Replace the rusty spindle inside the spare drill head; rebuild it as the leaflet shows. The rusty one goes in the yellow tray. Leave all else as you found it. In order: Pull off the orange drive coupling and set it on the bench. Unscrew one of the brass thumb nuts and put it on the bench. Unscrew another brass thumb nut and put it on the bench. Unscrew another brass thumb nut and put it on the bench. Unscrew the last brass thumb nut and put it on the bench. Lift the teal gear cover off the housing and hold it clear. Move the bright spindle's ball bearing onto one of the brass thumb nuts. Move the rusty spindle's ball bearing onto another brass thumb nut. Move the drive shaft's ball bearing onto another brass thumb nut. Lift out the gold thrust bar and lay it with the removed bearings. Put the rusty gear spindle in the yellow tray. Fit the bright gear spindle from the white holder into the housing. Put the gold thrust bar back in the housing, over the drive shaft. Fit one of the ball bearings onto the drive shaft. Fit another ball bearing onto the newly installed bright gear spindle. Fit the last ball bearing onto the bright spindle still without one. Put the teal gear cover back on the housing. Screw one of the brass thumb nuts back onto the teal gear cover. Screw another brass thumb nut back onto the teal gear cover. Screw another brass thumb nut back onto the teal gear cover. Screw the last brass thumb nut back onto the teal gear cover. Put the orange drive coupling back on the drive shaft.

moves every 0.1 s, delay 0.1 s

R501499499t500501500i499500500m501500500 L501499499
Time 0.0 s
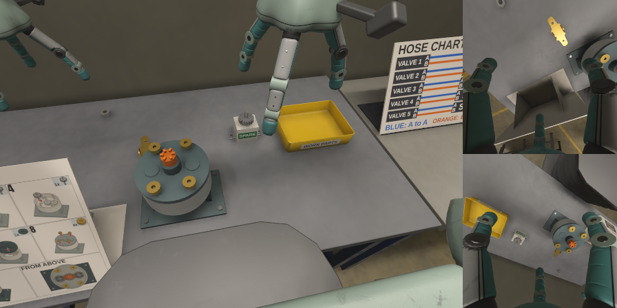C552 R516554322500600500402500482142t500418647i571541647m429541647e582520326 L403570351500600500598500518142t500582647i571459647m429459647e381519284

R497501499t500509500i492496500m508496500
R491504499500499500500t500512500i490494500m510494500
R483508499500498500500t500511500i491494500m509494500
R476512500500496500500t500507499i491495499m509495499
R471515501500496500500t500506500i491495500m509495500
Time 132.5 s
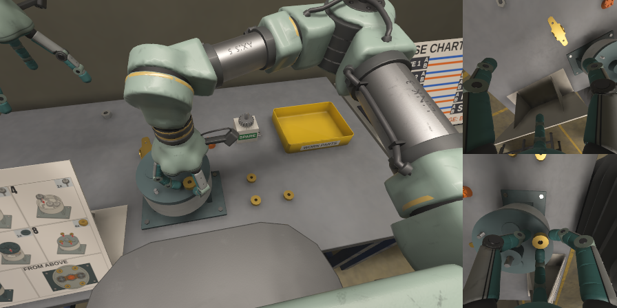C552 R476606314500600500451500413034t500475646i521513646m478513646e541545338 L403572351500600500598500518142t500582647i571459647m429459647e381520284

R501501499
R501501499500512500500
hold
hold
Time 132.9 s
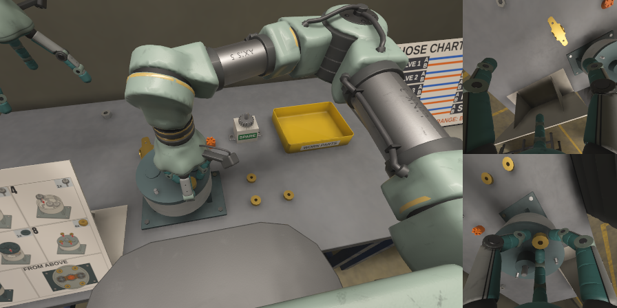C552 R476606314500600500424500435034t500475646i521513646m478513646e541548338 L403572351500600500598500518142t500582647i571459647m429459647e381520284

hold
R501499499500498500500t500504500i497498500m502498500
R501499499500497500500m503498500
R501499499500492500500t500504500i497498500
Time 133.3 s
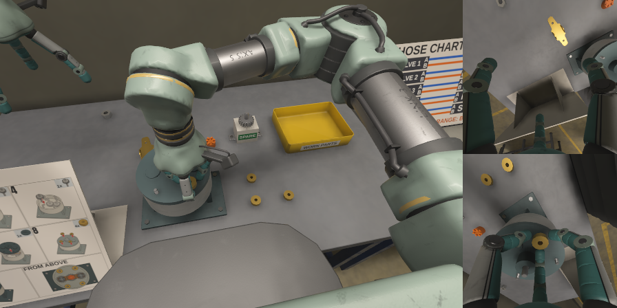C552 R476607314500600500424500435030t500478646i520512646m480512646e541548338 L403572351500600500598500518142t500582647i571459647m429459647e381520284

R502499499500486500500t500504500i496498500m503498500
R502499499500473500500t500504500i496498500m503498500
R501498499500460500500t500499500i501500500m503498500
R501498499500446500500t500503498i496497497m504498498
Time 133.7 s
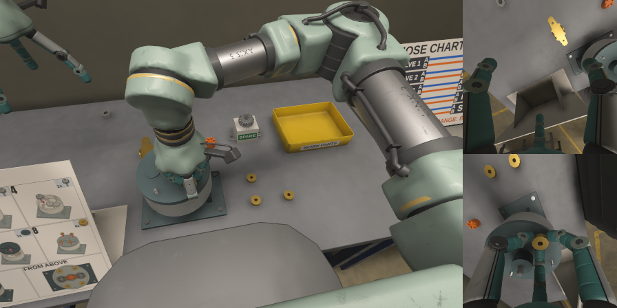C552 R476607314500600500442500418025t500480647i518511647m482510646e541546338 L403572351500600500598500518142t500582647i571459647m429459647e381520284

R501499499500436500500t500510495i488492493m511495494
R501499499500431500500t500513494i484490491m515492491
R501498499500428500500t500510496i486491493m514494493
R502498499500427500500t500511495i484490491m516493492
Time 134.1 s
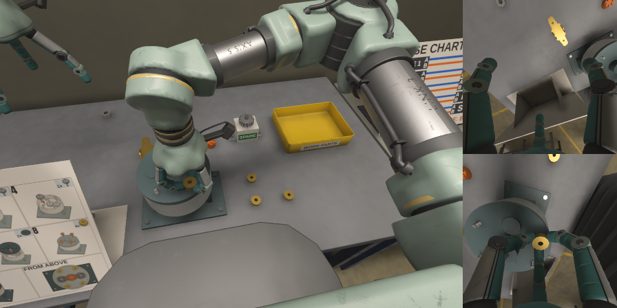C552 R476607314500600500511500401021t500482645i516511645m483508645e541540337 L403572351500600500598500518142t500582647i571459647m429459647e381520284

R502498499500427500500t500513494i482488490m518493491
R502498499500427500500t500514493i481487488m520491489
R502498499500427500500m520492489
R502498499500427500500i481487489
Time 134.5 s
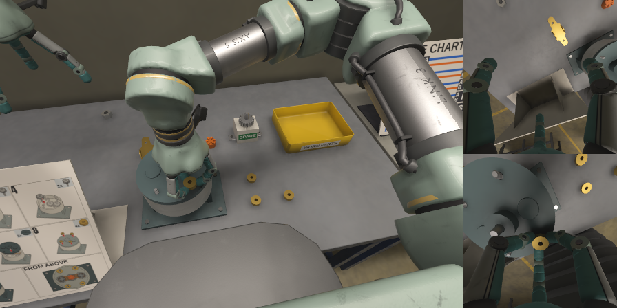C552 R476607313500600500579500439021t500483645i516511645m483507645e541535336 L403572351500600500598500518142t500582647i571459647m429459647e381520284

R502498499500427500500
R502498500500427500500
R502498500500427500500
R501498500500427500500
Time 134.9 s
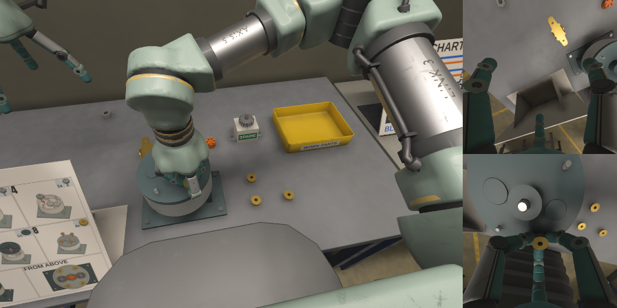C552 R476607313500600500599500515021t500482645i515510646m483507645e540530335 L403572351500600500598500518142t500582647i571459647m429459647e381520284

R501498500500427500500
R501498500500426500500
R501499500500426500500m521494489
R501499500500427500500
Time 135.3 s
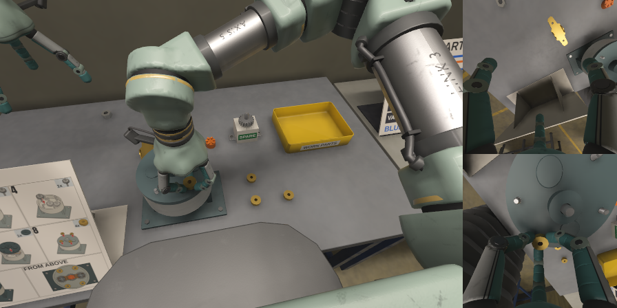C552 R476607313500600500557500582021t500482645i515510646m483507645e539526334 L403572351500600500598500518142t500582647i571459647m429459647e381520284

R501499500500427500500
R501499500500427500500
R501499500500427500500
R501499500500427500500
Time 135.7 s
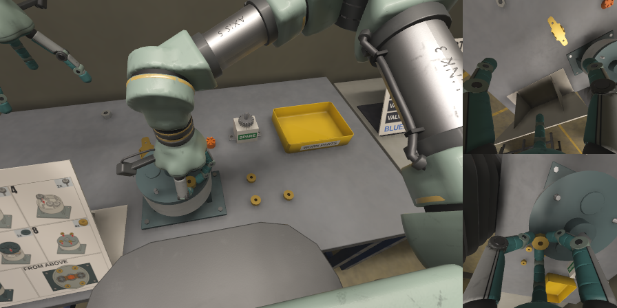C552 R476607313500600500480500598020t500482645i516510646m484508645e539523333 L403572351500600500598500518142t500582647i571459647m429459647e381520284

R500499500500427500500
R500499499500427500500
R500499499500430500500
R500498499500449500500
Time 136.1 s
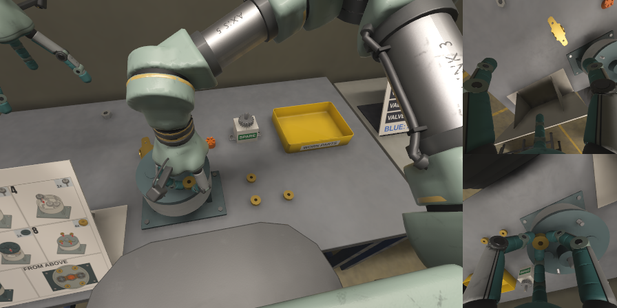C552 R476607314500600500416500554020t500482645i517510646m484508645e538521332 L403572351500600500598500518142t500582647i571459647m429459647e381520284

R501497499500471500500i480488487m519493490
hold
R501496499
hold
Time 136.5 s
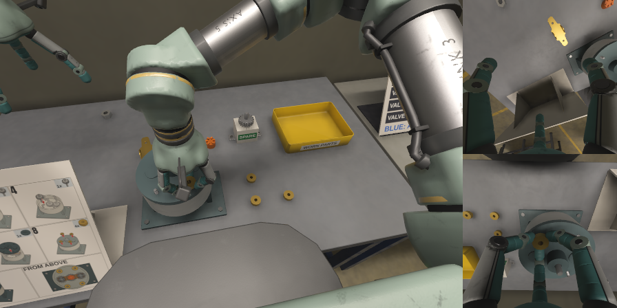C552 R476606314500600500405500531020t500482645i517510646m484508645e538520331 L403572351500600500598500518142t500582647i571459647m429459647e381520284

hold
Rt500512495i482490490m515495493
Rt500509496i485491492m512496495
hold
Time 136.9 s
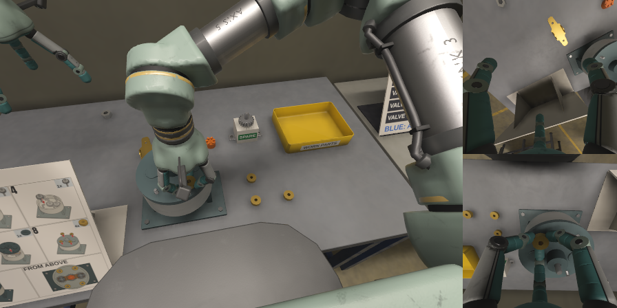C552 R476606314500600500405500531021t500482645i517510646m484508645e538520331 L403572351500600500598500518142t500582647i571459647m429459647e381520284

hold
R501494499m513496494 Lt500492500i493504500m507504500
R501489499 Lt500488500i489506500m511506500
R501480499 Lt500489500i490506500m510506500
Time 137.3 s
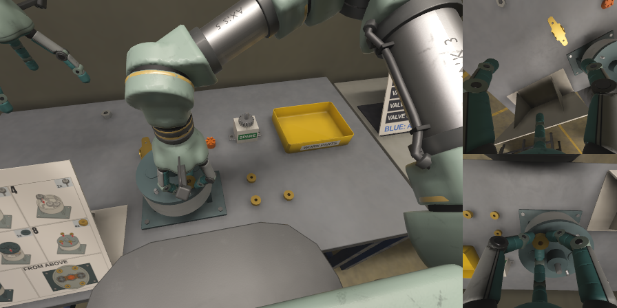C552 R476605313500600500405500531021t500482645i517510646m484509645e539519331 L403572351500600500598500518132t500574647i564463647m436463647e381520284

R502474501500502501500 Lt500492500i491505500m509505500
R509470510500513501500i484492491 Lt500494500i490506500m510506500
R517471522500528500500 Lt500495500i490506500m510506500
R525478534500546500500 L502498499t500494500i491505500m509505500
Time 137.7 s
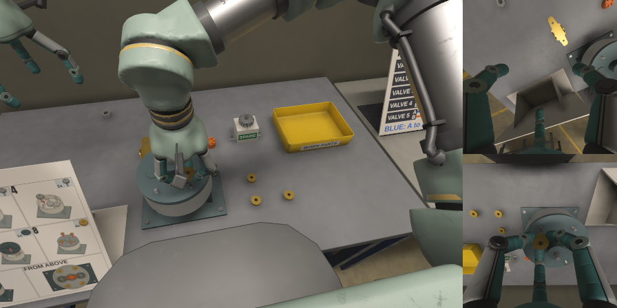C552 R478596316500600500409500542021t500482645i517510646m484509645e544515330 L403572351500600500598500518107t500565647i552470647m448470647e381520284

R530487541500560500500 Lt500493500i490506500m510506500
R533494545500568500500 Lt500492500i490506500m510506500
R533499545500572500500t500511495i482490490m515494493 L501498499t500492500i490506500m510506500
R533504545500573500500t500513494i480489488m517493491 Lt500491500i490506500m510506500
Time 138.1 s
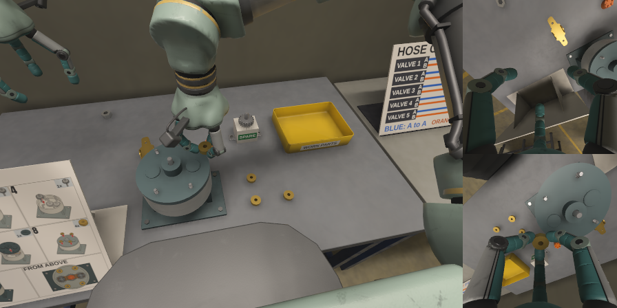C552 R487593330500600500457500590021t500482645i517510646m484509645e555515330 L403572351500600500598500518083t500555647i540477647m460477647e381520284

R532510544500574500500t500514493i478488487m519492490 Lt500491500i496502500m504502500
R530518541500574500500 L502499498t500492500i495503500m505503500
R528527538500574500500 L505500497t500489500
R524536532500574500500 L513502494500498500500t500490498i485509496m515509496
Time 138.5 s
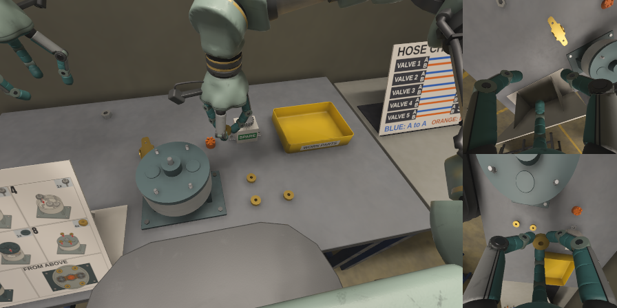C552 R497599344500600499537501593020t500483645i516511646m484509645e564521331 L403572351500600500598500518065t500544647i534481647m466481647e381520284

R521542528501573500500 L523504489500495500500t500497500i499500500m501500500
R516547521501573500500 L536507484500492500500t500498500
R513550517501574500500e503537510 L547509479500489500500
R510553512500574500500 L554511476500488500500t500499500
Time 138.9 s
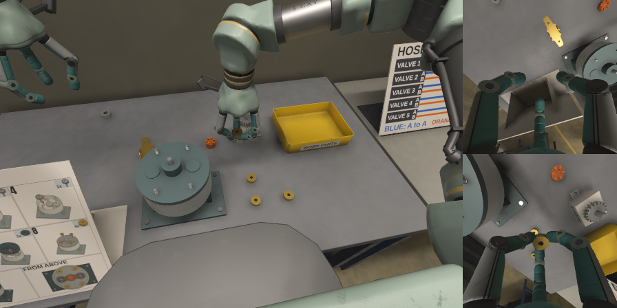C552 R502613352500600500593500537020t500483645i516511646m484509645e567532334 L412574347500600500597500525059t500538647i532481647m468481647e380521284

R508554509500573500500 L557512475500487500500m499500500
R506555506501565500500 L557512475500487500500
R504554503501554500500 L557513475500487500500
R502549501501535500500 L557513475500487499500
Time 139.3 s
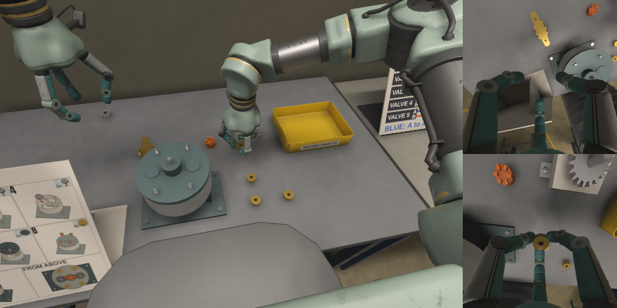C552 R504631355500600500593500464020t500483645i516511646m484509645e567545337 L430578339499600500592501539060t500538647i533481647m467481647e383523288

R501543500 L557512475500487499500
R500531499 L557513474500487499500
R500521499t500508497i484491491m512496495 L557514474500487500500
R501511499 L555517475500487500500
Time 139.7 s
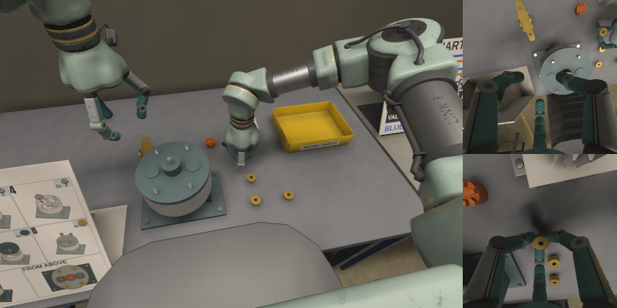C552 R504643355500600500587500450021t500483645i516511646m484509645e566553338 L448582332500600500586500552060t500538647i533481647m467481647e389526295

L552520477500487500500
Rt500509496m513496494 L541522482500488499500
R501499499500501500500t500510495i483491490m514495493 L529523487500490499500
Rt500511495i481490489m516494492 L516517492
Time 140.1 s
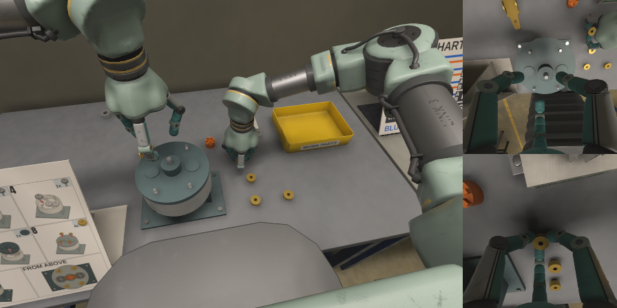C552 R504644355500600500587500450021t500483646i516511646m484509646e565554338 L462589326500600500578500563060t500538647i533481647m467481647e397530302

Rt500510495i483491490m514495493
R500499499t500511495i481489489m516494492
Rt500513494i479488488m518493491
Rt500508496i484491491m513496494
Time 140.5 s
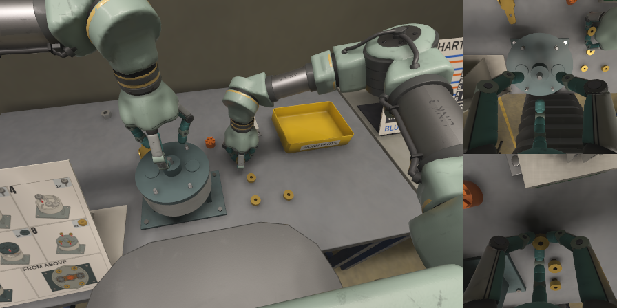C552 R504644355500600500586500449021t500483645i516511646m484509646e565554338 L464592325500600500576500565060t500538647i533481647m467481647e398532304

hold
hold
hold
L500498499
L500498498
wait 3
Rt500507497i488493494m510497496 L500508499
Rt500502499i496498498m503499499 L500518498
R500498499t500499500i501500500m499500500 L500527498
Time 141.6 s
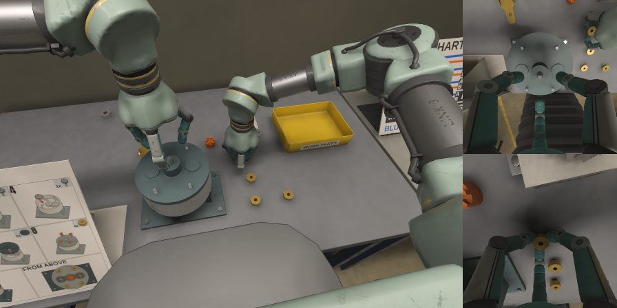C552 R504644355500600500586500450021t500483645i517511646m483509646e565554338 L464593325500600500576500565060t500538647i533481647m467481647e397534304

R500496499t500498500i501501500m498501500 L500530498
R500489499t500497500i502501500m497502500 L500529499
R501480499t500496500i503502500m497502500 L500527499
R503468499 L500519498
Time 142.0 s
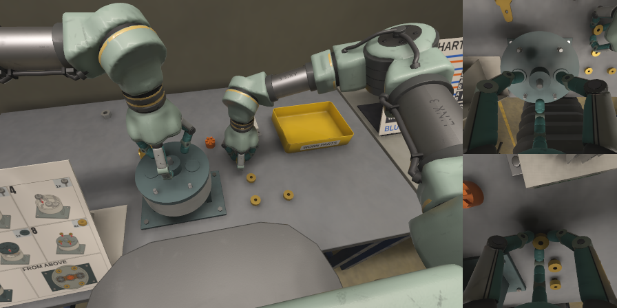C552 R504643355500600500586500449027t500480646i519512646m481510646e566553338 L464603324500600500576500565060t500538647i533481647m467481647e397540305

R507460500t500497500i502501500m498502500
R515457502t500497500i502500500
R523460503t500497501
R526468503m499501501
